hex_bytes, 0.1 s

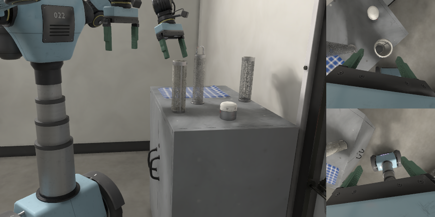R -134 66 992, 0 100 0, -60 0 -80, 110. L 52 109 1173, 27 92 -29, -72 -1 -69, 92. Camera 1130, 0 27 96, 100 -2 0

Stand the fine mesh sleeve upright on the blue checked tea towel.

80080080080080080000081E8168CA80C80480429E
